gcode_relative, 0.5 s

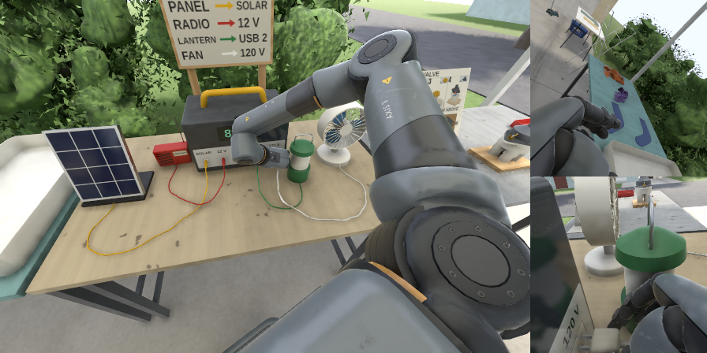R 559 -368 64, 56 -32 -77, -57 -82 -8, 10, tips 16 27 123, 25 62 124, 6 45 64, -14 43 57. L 267 518 418, 90 -36 -25, -34 -93 15, 96, tips 17 13 122, 29 -106 123, 6 -107 125, -18 -107 121. Base. Head -32 46. Camera 118 -42 539, 59 -36 -72, -53 -85 0

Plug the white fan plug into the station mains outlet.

T1 G91 G1 X8.0 Y-2.6 Z-0.4 A0.0 B0.0 C0.0 S0.0
